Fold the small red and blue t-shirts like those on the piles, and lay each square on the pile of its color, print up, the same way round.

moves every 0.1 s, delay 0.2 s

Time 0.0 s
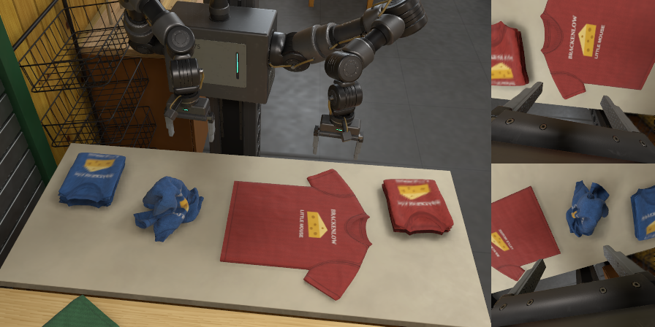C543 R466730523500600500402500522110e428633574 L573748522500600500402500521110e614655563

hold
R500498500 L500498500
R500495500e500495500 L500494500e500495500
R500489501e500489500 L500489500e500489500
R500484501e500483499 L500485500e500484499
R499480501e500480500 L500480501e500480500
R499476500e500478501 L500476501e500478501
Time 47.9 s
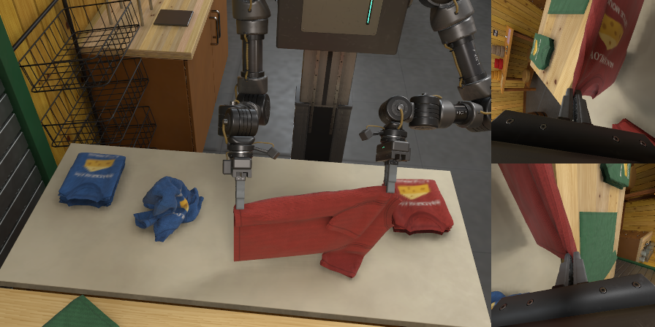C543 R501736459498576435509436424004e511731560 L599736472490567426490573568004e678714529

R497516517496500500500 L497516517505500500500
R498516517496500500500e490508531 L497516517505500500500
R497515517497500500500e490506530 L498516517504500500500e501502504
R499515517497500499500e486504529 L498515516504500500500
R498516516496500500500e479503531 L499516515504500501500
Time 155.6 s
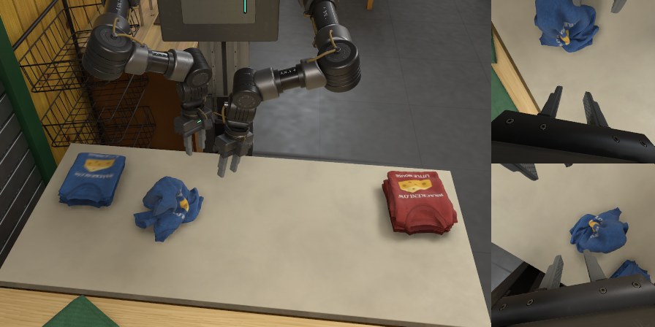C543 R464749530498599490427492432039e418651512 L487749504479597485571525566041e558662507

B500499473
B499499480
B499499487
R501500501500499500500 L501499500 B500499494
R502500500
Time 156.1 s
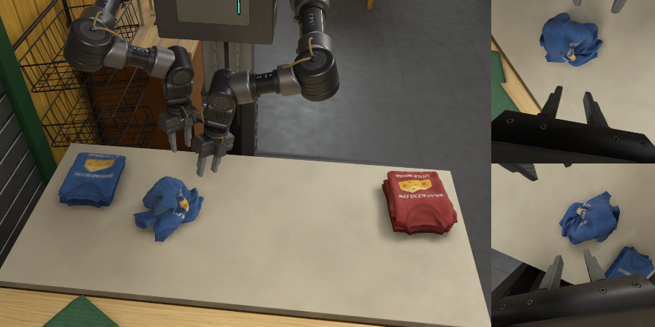C543 R454749533496599491421492440039e408651519 L476749505478597487577525559041e547662501

hold
hold
hold
hold
R497500499500498500503 L501500502500497500500 B500500500
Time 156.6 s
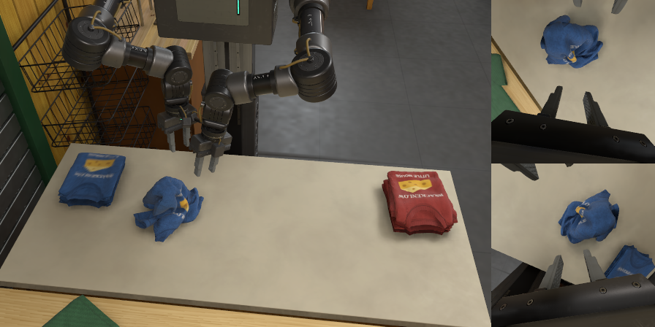C543 R454749533496600491421492440039e408651519 L475749505478597487577525558041e546662500

R494500496500495500505 L503501504501494500500
R489500494501492500500 L504502506502491500500
R486500492501490500504 L505502507503488500500
R484500491501488501500 L505502509503485500500
R483501491501487501504 L505503509503484500500
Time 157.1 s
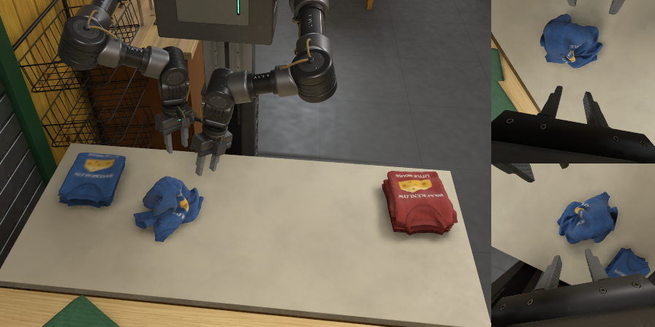C543 R451749531497600491426492433048e402650520 L477749507479597487571524567041e547663500

R483501490501486500500 L506504509503484500500
R484501490501486500503 L505504509503483500503
R485501490500487501500 L504504509503483500500
R485501490500487501504 L504504509504484500500e494498500
R486501490501486500500 L504504509504484500500e492496500
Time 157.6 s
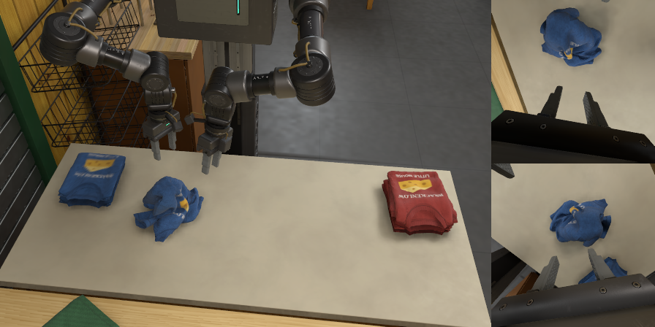C543 R442749526498600492445493417055e391649522 L479751512483598487547520586042e545666501

R486501490501486500504 L503504508503483499500e491496499
R487502490501486501500 L502505507503483500500e494500500
R488502490501486501504 L502505506503484500500e495502501
R490502490501487501500 L502506505504484500500e495499500
R492502490501487500503 L502506505504484500500e493494499
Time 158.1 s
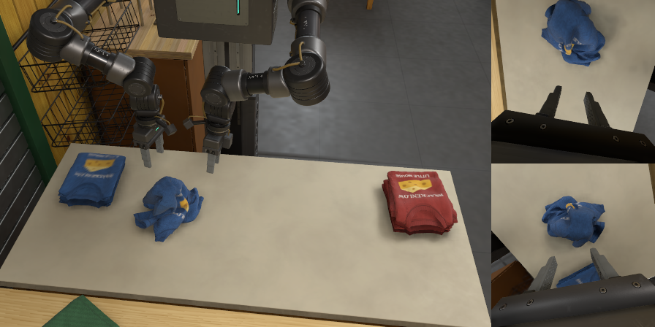C543 R435750520499600494468494405067e384647525 L481754516487598488518514597044e542665501

R493502490501487500500 L502506503503483500500
R492502490500487500500 L501505502503483499500
R493503490500487500500 L500506502503484499500
R494504490501487501505e499498500 L498506502502484500500
R494506490501487501500e502498499 L497507503502483500500
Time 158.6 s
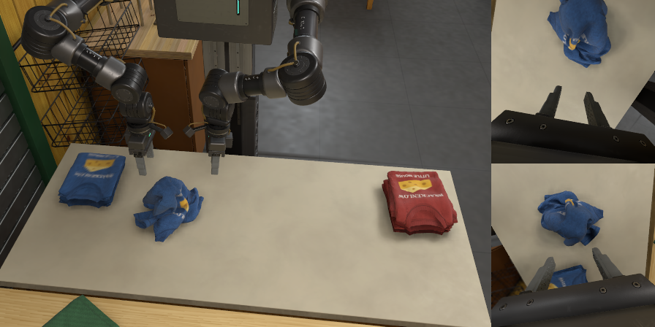C543 R430752515500600495493495400070e381647526 L482757518491599491488508599044e539666501

R495507490500488500500 L496507502502483499500e489503502
R495508490500488500500 L495508502502484499500e488502502
R494509490501488500505e499508501 L494508503502484499500e489505503
R494510491501487500500e499510501 L493508504502483499500e490508504
R495511491501487500500e501509500 L492509503502483500500e490508504
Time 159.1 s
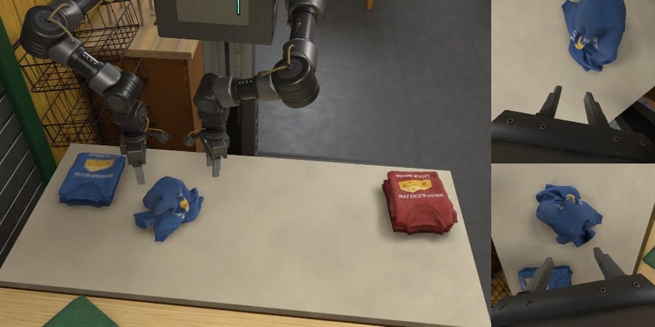C543 R427755509500600496516496401080e381648526 L479761519495600492458505591044e534669503

R496512490500488501500e501511500 L491509503502484500500e489509505
R496513491500488501505e501516501 L490509504502484499500
R496513491501488500500 L489510504503483499500
R496514491501488500500 L488510504503483500500
R496514491500487500500 L488510504502484500500
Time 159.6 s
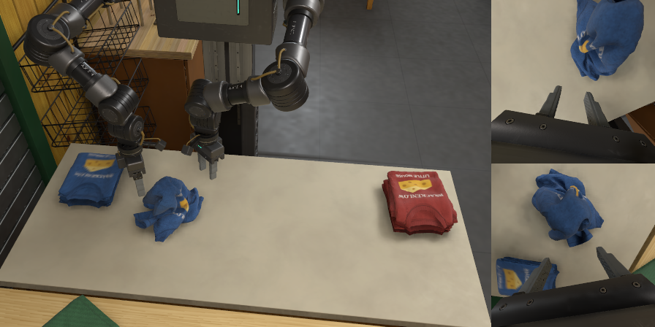C543 R425762504500600498539498408085e382654526 L475766521498600495432502573044e528674506

R498514492500487500504e506512499 L488510504502484499500
R498513493501489500500e505512500 L489509503502486499500
R498511494500492500500 L490507503501488500500
R498508495500494500500 L493505502500491500500
R500505497500496500500e502507500 L495504502501495500500
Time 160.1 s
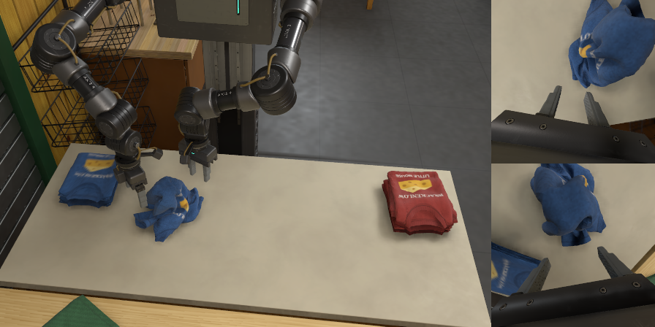C543 R423769500501600500558500419089e385660526 L468771523500600499414500551044e522679510

R500502498500498500500e501506500 L497502501501497500500
R500501500e499503501 L500500500500499500500
hold
hold
R500503502500500501496 L500504500
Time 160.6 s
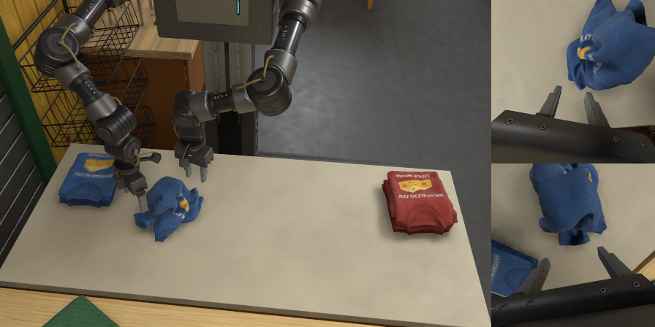C543 R423771498501600500562500422089e385662526 L467772523500600500410500544044e521681510

R499507503500500501488 L500509500
R499512505 L500513500
R498516506500500500484 L499516501500500501497
R498520506e499517505 L499520501
R498522506500500500493e499524507 L500522501
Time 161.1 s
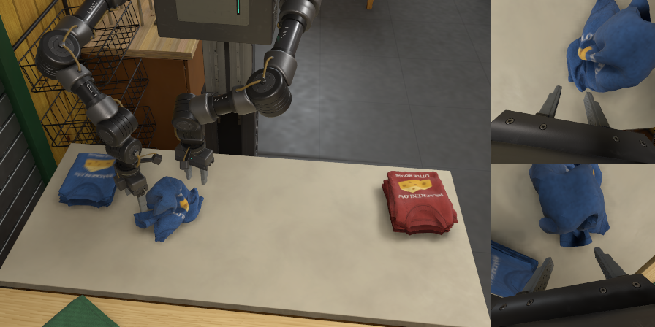C543 R422775500500600500562500422071e386665527 L467777523500600500410500544044e521684512

R498522504 L500522501
R499523503 L500522500
R500523501499500500500 L500522500
R500523500 L500520500
R500520500 L500518500
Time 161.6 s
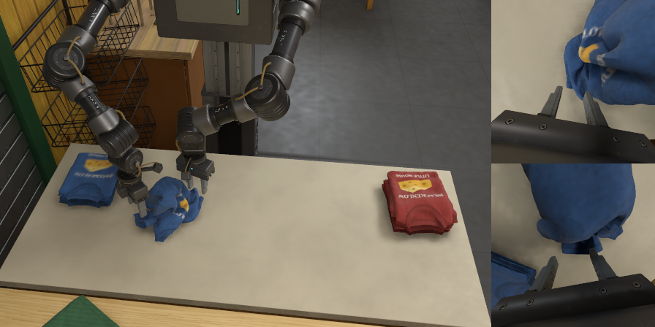C543 R421787502500600500562500422060e387676530 L466789523500600500410500544041e520691516

R500516500 L500515500e495505505
R500512500 L500511501
R500508500 L500506500
L500503500
R500501500
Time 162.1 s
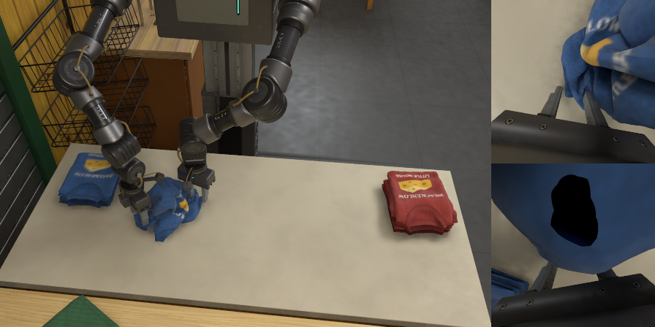C543 R421796502500600500563500422060e391682531 L466797523499600500410499544041e518694519

hold
R500500500
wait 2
R500501500 L500501500
R500502500 L500502500
R500502500 L500502500
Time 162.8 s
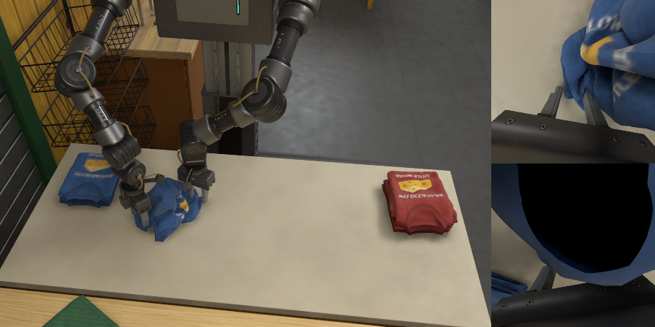C543 R421797502500600500562500422060e391682531 L466797523499600500410499544041e518694519

R500502500 L500502500
R500502500 L500502500
R500502500 L500502500
R500502500
hold
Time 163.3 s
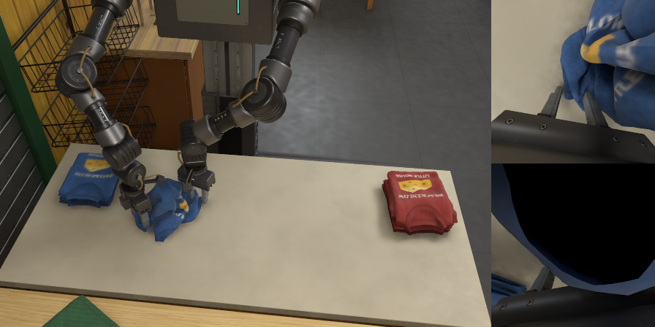C543 R422798502500600499562500422060e391683531 L466798523499600500410499544041e518694519

L500502500
R500502500
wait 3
R500502499501500500493 L500502500500500499496
R501502498501500500490 L499502501500500499493
R502502498 L498502501
R502502498500500501490 L499502501500500500496
R502502498 L499502501
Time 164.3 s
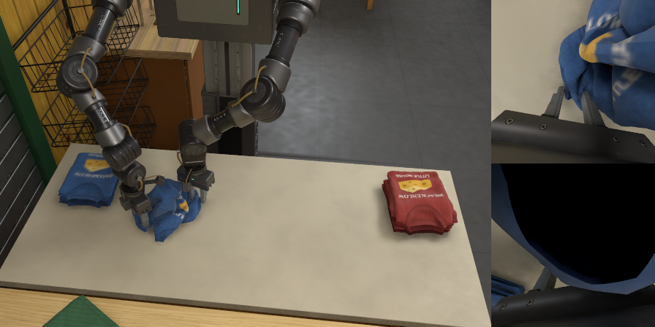C543 R422798501500600500562500422049e392683531 L466798524500600500410500544033e517695520

R502502499501500500493 L499502501500500500496
R502502498 L498502501
R502502498500499501495 L499502501500500499497
R502502498500499501500 L499502501
R502502498500500500495 L499502501500500500496
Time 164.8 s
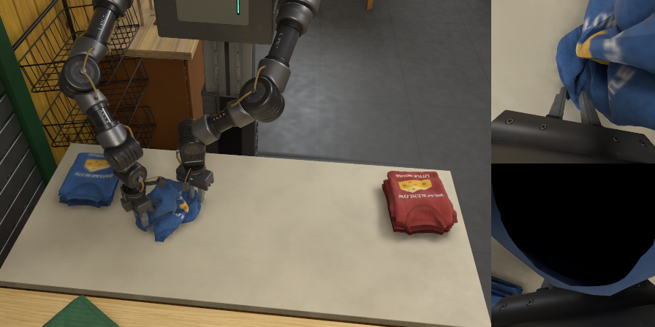C543 R423798500500600499563500422031e394684531 L465798524499600500410499544022e516695520

R503502497 L498502501
R502502497501500500494 L498502501500500500497
R502502497
R502502498500500500495 L499502501500500500496
R502502498 L498502502
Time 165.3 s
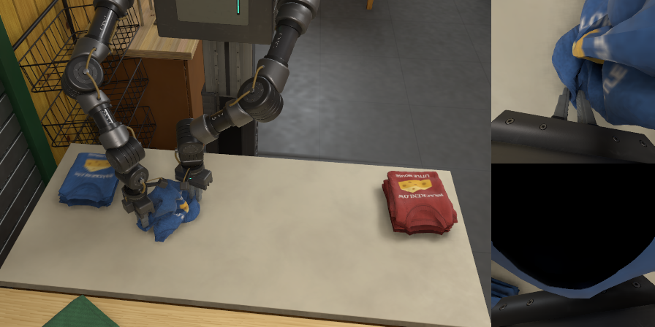C543 R424798499500600500563500422019e396684530 L464798524499600500410499544015e515695520

R502502498500500500495 L498502502500500499497
R503502497 L498502502
R503502498500500500497 L498502501500500500497
R502502498
R502503498 L499502501
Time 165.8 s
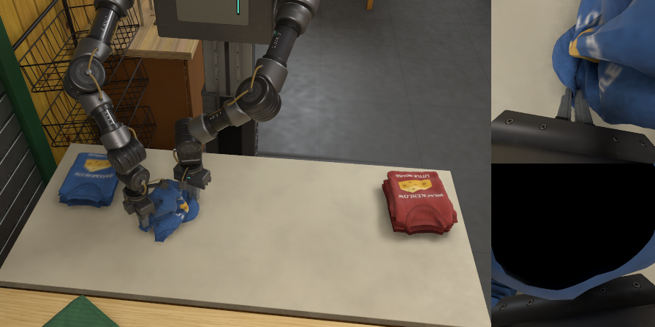C543 R425798498500600500563500422006e397684530 L463798525500600500410500544006e514695521

hold
hold
L500503500500500500490
hold
hold
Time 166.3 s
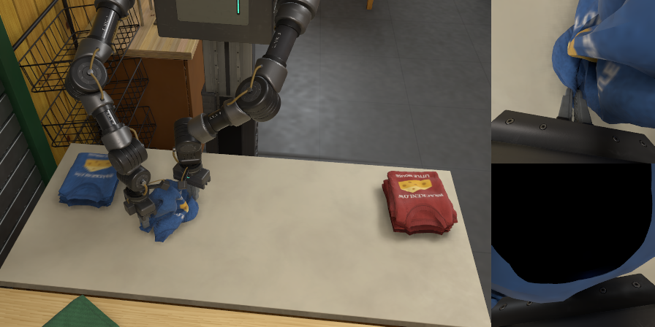C543 R426798497500600499563500422006e398684530 L462798525499600499410500544005e514695521

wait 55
R498497502 L501497500
R497491504500501500500 L502491500501501500500
R494484506 L503484499501502499500
R493477508501502500500 L504478499500503499500
R493472509 L506472498500503500500
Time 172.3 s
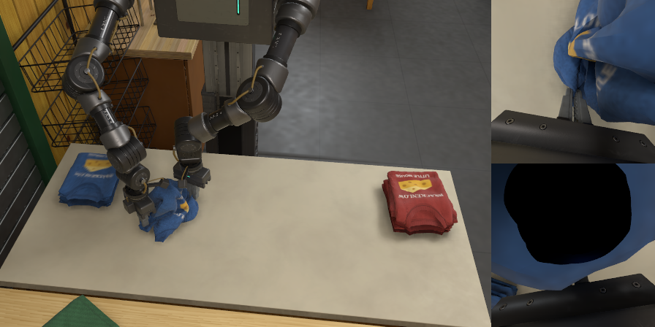C543 R425796498500600499562500422006e393681530 L463795525500600500411500545005e515693519

R495470508500502500500 L507471497500503500500e509481485
R497469506500503500500 L508469496500504499500e506478485
R499468502499504499500 L509469495499506498500
R500468500498505499500 L510468494498508498500
R502468498496506498500e485478501 L511468493496510498500
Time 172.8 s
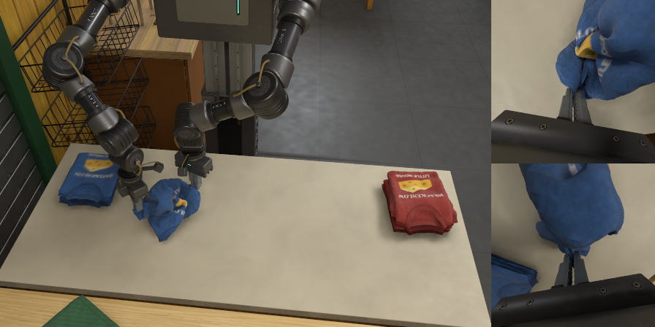C543 R422780502500600499558499419006e382670530 L466780524500600499414501551005e520683512

R505469498495507498500e488479501 L512469493495510497500e498468488
R506470498496507498500 L512470492495510497500e497462488
R507470496496506498500 L512470491496510497500e496459489
R507470495496506498500 L514471491496510497500e499459490
R508471496495506498500 L514471490496510497500e499458492
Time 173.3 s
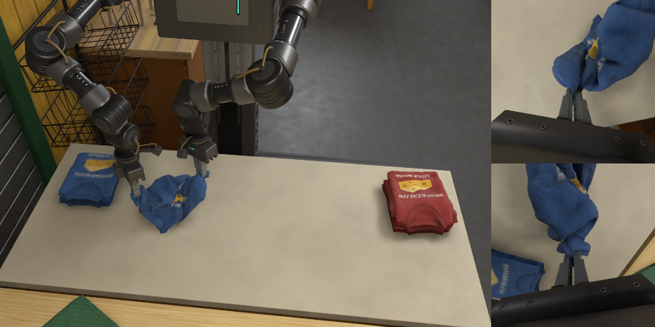C543 R424763501503600491548491413005e376660530 L472763519503600491425508565005e520666505

R508471495495507498500 L515470489496511497500e501460494
R508472495496507498500 L515471489496511497500e505465495
R508471495495507498500 L516472489495510498500e508470496
R508472495495507498500e499491500 L515472487494511498500e505464498
R507474494495507498500e501485499 L515474485494511497500e503463500
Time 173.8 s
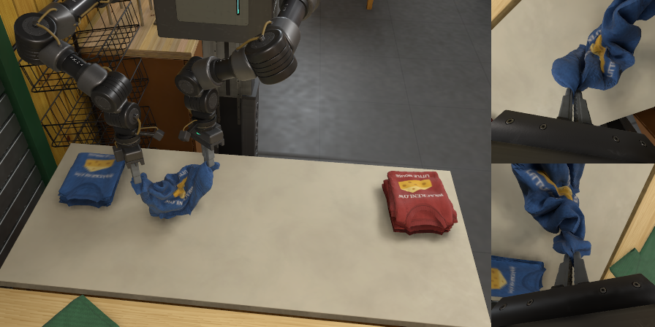C543 R428747498505598482537482409005e374651530 L480747514506598482439517578005e522646502

R507474493494507498500 L516474484495511496500e507469500
R507475492494507499500 L516475483495511497500e514474499
R507477491494507499500 L516476481494511497500
R508477490494507499500 L516477480494511497500
R507477490495507499500 L516477479494511497500
